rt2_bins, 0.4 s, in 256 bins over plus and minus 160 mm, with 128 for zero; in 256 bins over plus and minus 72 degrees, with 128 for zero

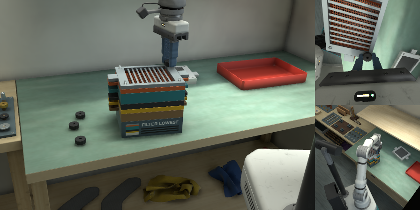R 414 395 972, 0 -1 -100, 85 52 0, 26. Camera -539 426 1302, 90 0 -45, 1 -100 3

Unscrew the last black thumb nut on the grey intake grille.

0 128 128 129 129 128 167 217
